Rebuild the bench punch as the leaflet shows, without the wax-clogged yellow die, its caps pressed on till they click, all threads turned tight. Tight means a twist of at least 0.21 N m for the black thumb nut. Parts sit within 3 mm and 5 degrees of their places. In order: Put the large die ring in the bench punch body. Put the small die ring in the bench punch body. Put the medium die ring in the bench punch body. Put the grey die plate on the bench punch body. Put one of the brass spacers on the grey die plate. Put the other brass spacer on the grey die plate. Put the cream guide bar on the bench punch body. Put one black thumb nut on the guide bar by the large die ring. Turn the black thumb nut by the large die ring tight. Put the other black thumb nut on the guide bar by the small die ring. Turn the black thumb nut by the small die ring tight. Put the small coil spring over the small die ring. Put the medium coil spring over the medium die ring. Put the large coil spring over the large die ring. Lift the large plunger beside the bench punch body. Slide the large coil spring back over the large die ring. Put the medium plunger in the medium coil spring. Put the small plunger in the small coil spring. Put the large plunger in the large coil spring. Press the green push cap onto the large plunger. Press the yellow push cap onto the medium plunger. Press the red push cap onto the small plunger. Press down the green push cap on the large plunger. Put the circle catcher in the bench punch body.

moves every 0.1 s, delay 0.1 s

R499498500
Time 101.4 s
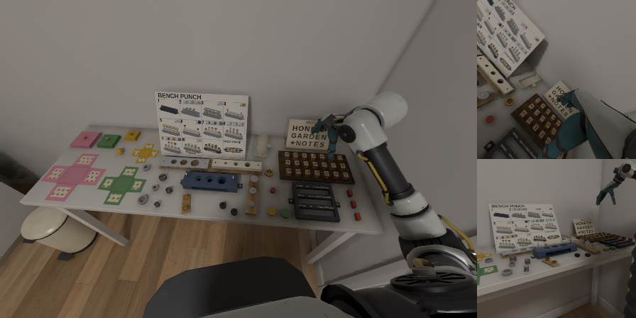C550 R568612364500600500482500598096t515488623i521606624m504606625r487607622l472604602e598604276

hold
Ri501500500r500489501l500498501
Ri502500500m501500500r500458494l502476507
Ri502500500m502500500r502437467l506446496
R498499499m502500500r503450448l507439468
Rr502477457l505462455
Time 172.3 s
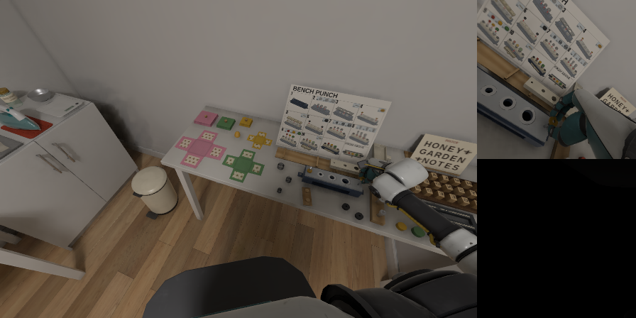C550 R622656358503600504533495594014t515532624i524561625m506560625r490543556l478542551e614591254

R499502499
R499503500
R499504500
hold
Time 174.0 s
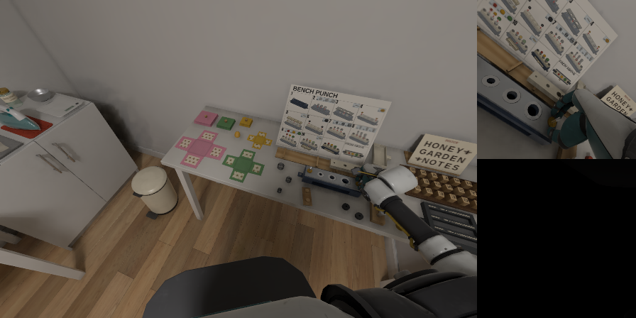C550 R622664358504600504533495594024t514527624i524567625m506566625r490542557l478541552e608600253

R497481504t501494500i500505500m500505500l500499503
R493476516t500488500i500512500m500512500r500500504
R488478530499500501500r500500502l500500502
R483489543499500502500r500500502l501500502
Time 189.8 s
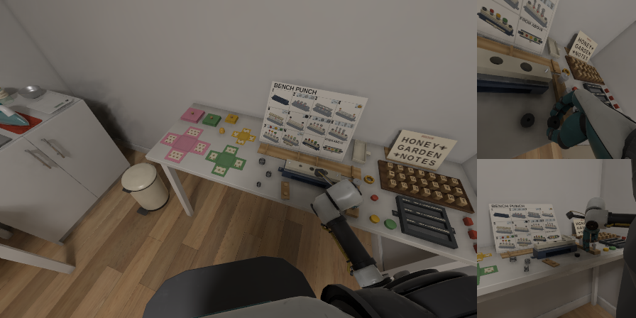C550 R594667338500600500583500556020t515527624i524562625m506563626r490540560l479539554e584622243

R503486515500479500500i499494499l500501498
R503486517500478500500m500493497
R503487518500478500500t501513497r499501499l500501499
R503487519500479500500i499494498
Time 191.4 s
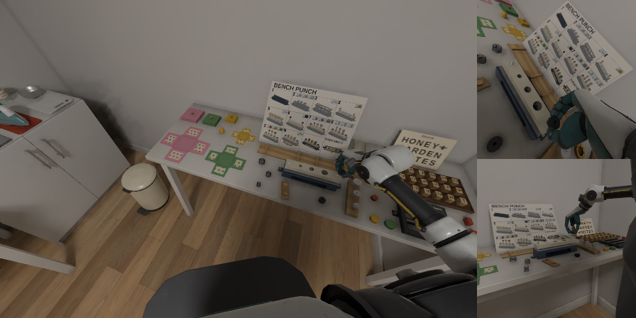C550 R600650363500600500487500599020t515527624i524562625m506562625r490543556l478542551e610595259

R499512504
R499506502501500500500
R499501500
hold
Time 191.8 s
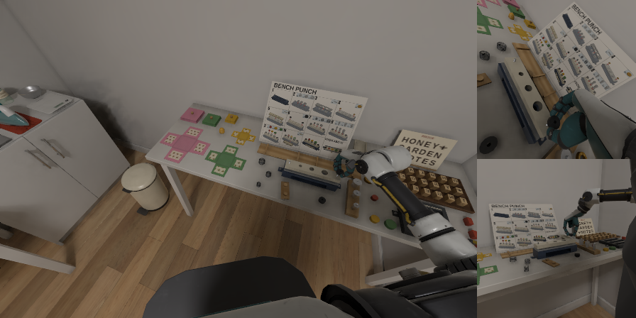C550 R600654365500600500482500598020t515527624i524562625m506562625r490543556l478542551e606600262

R499499499
hold
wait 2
R498500500500500499500
R498501500
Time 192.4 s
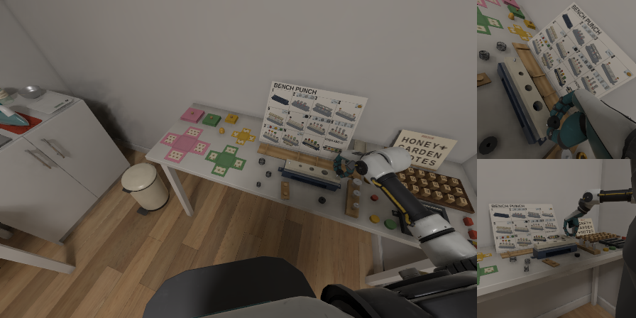C550 R600654365500600500482500598020t515527624i524562625m506562625r490543556l478542551e606600261

R498502500500500499500
R498502500
R498503500
R499504499
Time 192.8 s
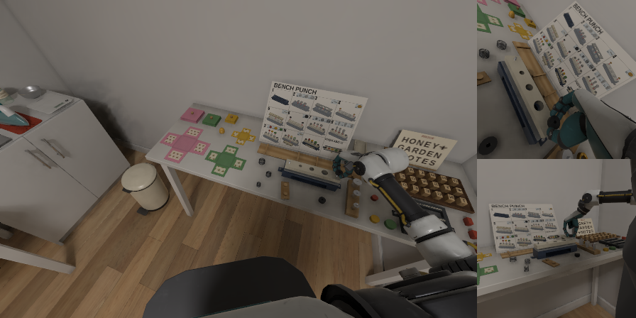C550 R600656366501600500482500598020t515527624i524562625m506562625r490543556l478542551e605602262

hold
hold
hold
hold
R499499500t501522493i498489497m500488495r500500501l500500501
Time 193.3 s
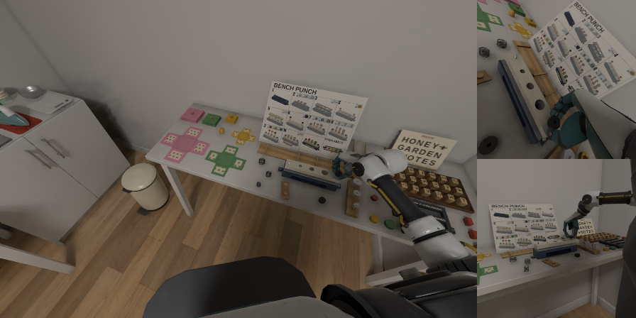C550 R600657365501600500482500598020t515527624i524562625m506562625r490543556l478542551e604603262

R499500500t502530489i498486495m500485493
R500501499500500501500i498485495m499484493
R500501499500501501500t503531488r500501499
R500499499500505501500m499484492l501500499
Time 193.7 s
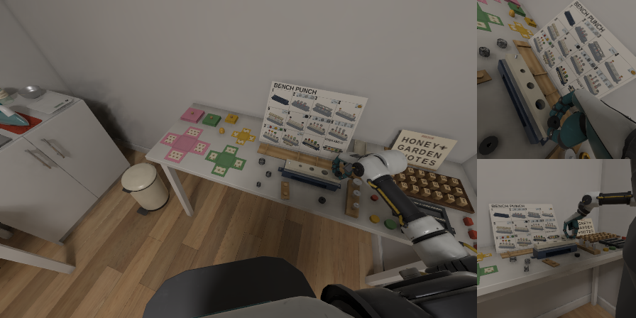C550 R600658365500600500482500598019t514527624i525560625m506562625r490543557l478542552e604603262

R500499500500511500500t504531488
R500500500499524500500
R499500499499538500500
R499500499500550500500
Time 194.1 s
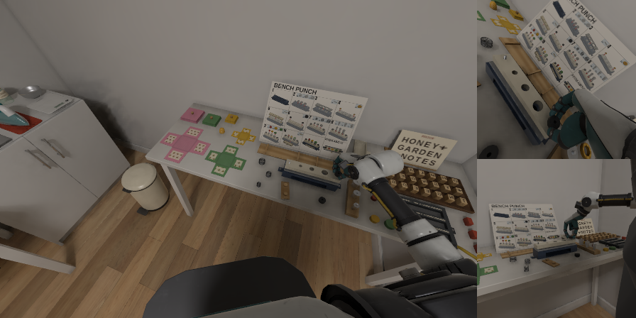C550 R600658366500600500502500600018t514528624i525560625m507562625r490543556l478542551e603605261

R499500499500556499500
R499500500500559499500
R499499500499561499500
R499500500499562500500
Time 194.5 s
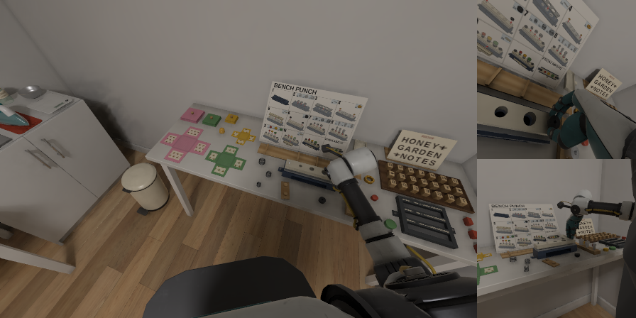C550 R601658366499600501567500574018t514528624i525560625m507562625r490543556l478542551e587618265

R499500500499561500500
R498499500499561500500t506531488i496486494
R498499500499560499500
R498499500499552499500
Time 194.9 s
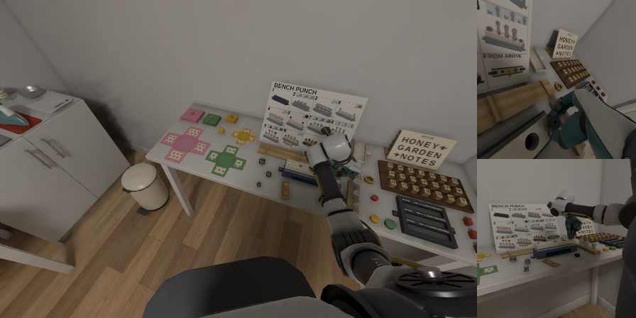C550 R601658365499600500600501505019t514528624i524560625m507562625r490543556l478542551e568621282

R497499500499540499500t505526491i498488496m498487494
R498499500500524500500t502510498i499495499m499495498
Rt500499500i500501500m501501500
R498499500500497501500t500497500i500503500m501502500
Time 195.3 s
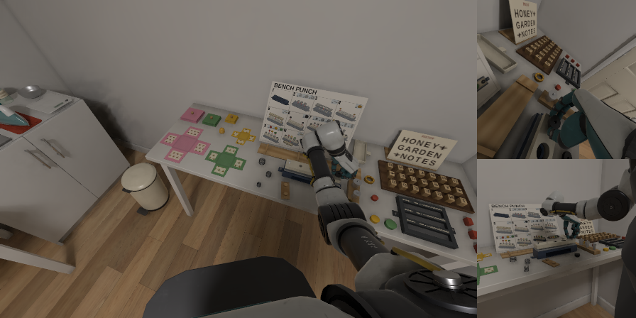C550 R601658365501600500591499459020t514527624i524561625m506563625r490543556l478542551e561614296

R498499500500487501500t501495500i500504500m501504500
R498499500500470500500t501494500i500508500m500507500r500500503l500499501
R499499499500453500500t501497500i500508500m500506500r500498506l500498505
R499499498500441500500t501500500i500505500m499504500r500496505l500499504
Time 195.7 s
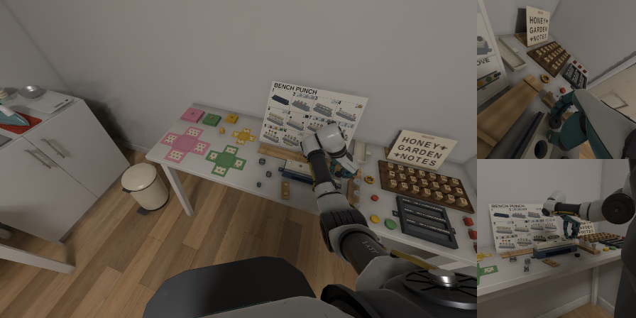C550 R601658366500600500598500482032t514522624i524568625m507570625r490543557l478541551e562616292

R500498498500438500500i500501500m499500500r500498505l501499506
R499498498501437500500r500501503
R499497499501437500500r500501503l500499504
R499497499501436501500r500500502l500500502
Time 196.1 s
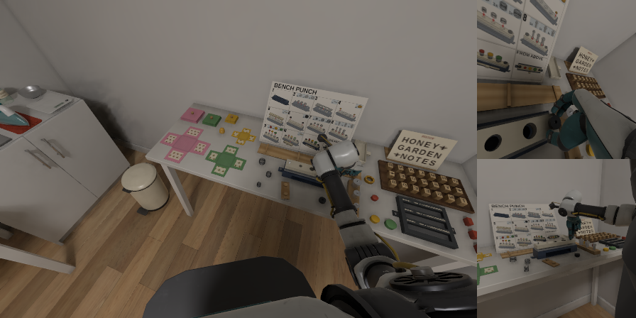C550 R601658365500600499582500557033t515523624i524571625m506571625r490541564l479539558e575622273

R499497500500437501500l500500501
R499498500500442501500r500499501
R499498500501448501500t500502500i500497500m500498500
R499497500501456501500t500505500i500495500m500495500
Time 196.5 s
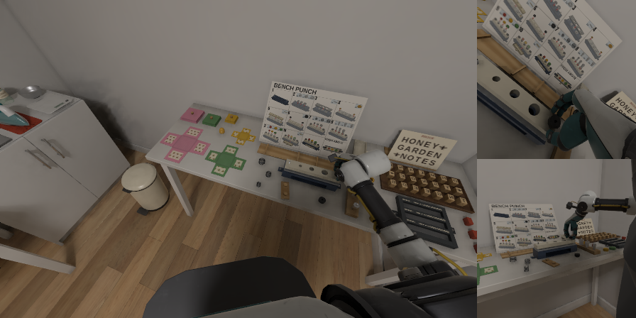C550 R600658366501600499518501598033t515523624i524571625m506571625r490540565l479539559e595612262

R500497500501466501500i500495500m500495500
R500498500501479501500t500504500i500495500m500495500
R500499500500490501500t500499500i500495500m500495500
R500499500500500500500i500494500m500495500
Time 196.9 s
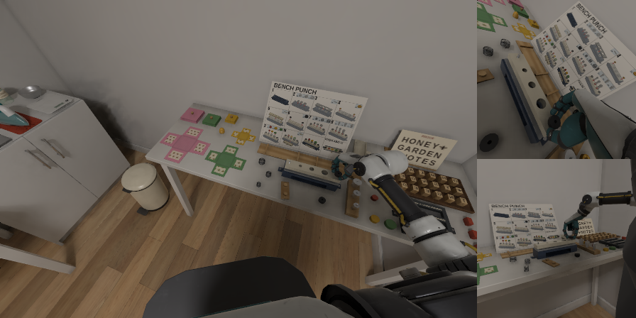C550 R600658365500600500478500597023t515526624i524564626m506565625r490540566l479539559e604603262

R500499500500508500500t499501500i499498500m500499500
R499499499500520500500t501515497i498494498m500495498r500500499l500500499
R499499499500533500500t502527492i498490496m500490495r500500497l500500497
R499499499500545500500t503528490i498488495m499488494l501500497
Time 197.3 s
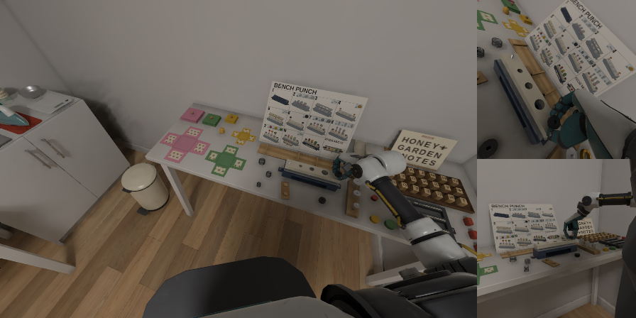C550 R601658365500600500492500600020t515527624i524562626m506563626r490540565l478539559e604604261

R499499500500554500500t503527490i498487495r500500497
R499499501500560500500t504529488i497485494m499486493r500500497l501501498
R499499501500562499500l500500498
R499498501499563499500t504529489m500487494r500500497l500500498
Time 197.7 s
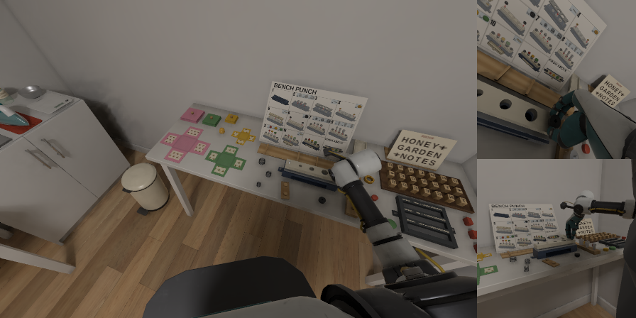C550 R601658365499600500558500581018t515529624i524562625m506562625r490540561l479540555e590616263

R499498500499563499500r500500497l500500498
R499498500499563500500
R499498500499563499500r500501498l500501498
R499498500499557499500
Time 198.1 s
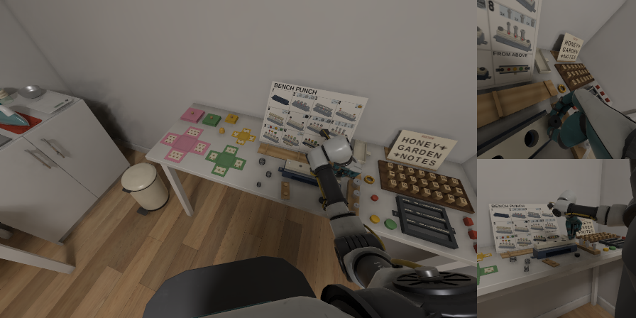C550 R601658365499600501599501513019t515528624i524562625m506562625r491540558l479540553e570621279

R498498500499546499500
R498498500500531500500r499501499l500501499
R498498500500516500500
hold
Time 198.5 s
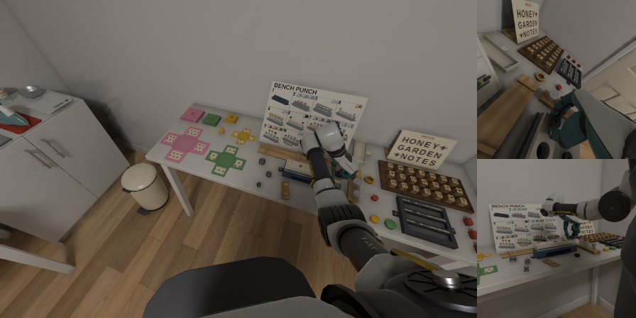C550 R601658365500600500592500460018t514529624i524562625m506563625r490541557l478541552e561614295

Rr500502499
hold
Rt504522493i498489497m500489496r500501500
R499498500t501508498i499496499m500496499r500499500
R499498500500498501500t500499500i500501500m500501500
R499498500500493501500t500497500i500503500m500503500r500499500
